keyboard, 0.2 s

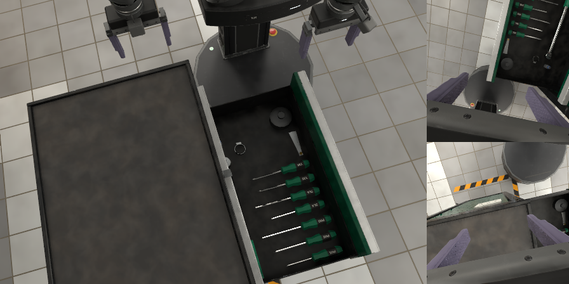R -222 841 576, 0 100 0, 96 0 27, 110. L 231 841 558, 0 100 0, -96 0 -27, 110. Camera 1954, -5 94 35, 100 6 0

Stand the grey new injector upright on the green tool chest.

R> x40 L> x40
